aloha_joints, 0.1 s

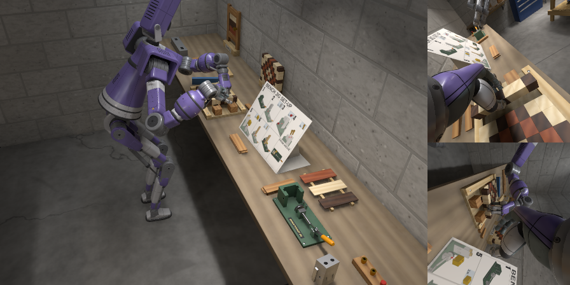R joints 0 52 55 124 108 -75 -100, 392 -368 1025, 79 0 -61, 0 100 0, 43, tips 15 18 124, 24 77 126, 6 76 125, -10 40 66. L joints 79 1 -50 88 64 -87 -26, 447 -144 904, -7 0 -100, 2 100 0, 21, tips 15 -28 125, 24 -65 126, 6 -65 125, -10 -42 56. Torso joints 405. Base. Camera -227 -1903 1966, 27 76 -59, 94 -33 0
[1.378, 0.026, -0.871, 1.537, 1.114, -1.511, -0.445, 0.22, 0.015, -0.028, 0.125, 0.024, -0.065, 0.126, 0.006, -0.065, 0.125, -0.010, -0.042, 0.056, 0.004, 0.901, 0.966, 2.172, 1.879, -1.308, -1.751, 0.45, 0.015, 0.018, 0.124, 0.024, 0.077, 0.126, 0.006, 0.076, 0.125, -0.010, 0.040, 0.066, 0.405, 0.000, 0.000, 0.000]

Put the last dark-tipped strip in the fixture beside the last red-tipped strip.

[1.372, 0.019, -0.875, 1.522, 1.107, -1.501, -0.443, 0.07, 0.017, -0.042, 0.121, 0.023, -0.057, 0.123, 0.006, -0.060, 0.123, -0.010, -0.042, 0.056, 0.003, 0.901, 0.966, 2.172, 1.879, -1.308, -1.751, 0.45, 0.015, 0.018, 0.124, 0.024, 0.077, 0.126, 0.006, 0.076, 0.125, -0.010, 0.040, 0.065, 0.405, 0.000, 0.000, 0.000]
